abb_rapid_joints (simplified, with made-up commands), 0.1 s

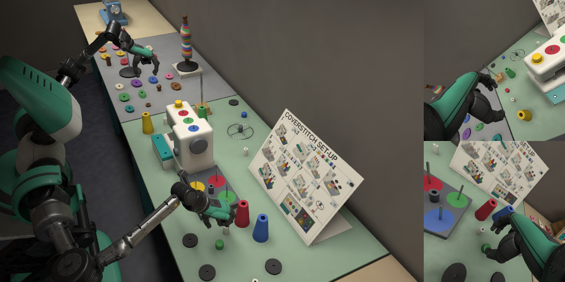R joints 131 85 -101 106 77 -66 31, 582 -414 95, 0 0 -100, 99 -11 0, 42, tips 15 18 124, 24 76 126, 7 75 125, -10 40 66, -22 39 59. L joints 134 58 -68 98 84 -101 38, 557 264 315, -1 1 -100, -100 0 1, 56, tips 15 -11 125, 24 -82 126, 7 -83 126, -10 -40 66, -22 -39 60. Torso joints 88. Base. Camera 288 -1046 1008, 31 71 -63, 92 -40 0
T_ROB_R: MoveAbsJ [131.4,84.8,-100.5,106.3,76.6,-66.4,30.7], v10, fine, tool0;
T_ROB_R: g_MoveTo 41.9;
T_ROB_R: Set_thumb [14.7,18.4,124.3];
T_ROB_R: Set_index [23.8,75.5,125.5];
T_ROB_R: Set_middle [6.5,75.1,125.3];
T_ROB_R: Set_ring [-9.6,40.4,65.9];
T_ROB_R: Set_little [-21.7,39.4,59.4];
T_ROB_L: MoveAbsJ [133.8,57.6,-68.2,97.5,83.6,-101.4,37.8], v10, fine, tool0;
T_ROB_L: g_MoveTo 56.3;
T_ROB_L: Set_thumb [14.8,-10.9,124.5];
T_ROB_L: Set_index [24.1,-81.8,125.8];
T_ROB_L: Set_middle [6.5,-82.6,126.0];
T_ROB_L: Set_ring [-10.0,-40.0,65.8];
T_ROB_L: Set_little [-21.6,-38.7,59.6];
Set_torso [88.2];
Set_base [0.0,0.0,0.0];

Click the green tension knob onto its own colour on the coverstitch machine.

T_ROB_R: MoveAbsJ [129.5,87.0,-101.1,105.3,75.6,-63.6,28.7], v200, fine, tool0;
T_ROB_R: g_MoveTo 41.6;
T_ROB_R: Set_thumb [14.8,19.0,124.2];
T_ROB_R: Set_index [23.8,75.8,125.5];
T_ROB_R: Set_middle [6.5,75.1,125.2];
T_ROB_R: Set_ring [-9.6,40.4,65.3];
T_ROB_R: Set_little [-21.5,39.4,59.5];
T_ROB_L: g_MoveTo 56.5;
T_ROB_L: Set_thumb [14.9,-11.0,124.5];
T_ROB_L: Set_index [24.2,-81.6,125.8];
T_ROB_L: Set_middle [6.6,-82.5,126.0];
T_ROB_L: Set_ring [-10.0,-39.9,65.8];
T_ROB_L: Set_little [-21.4,-38.8,59.6];
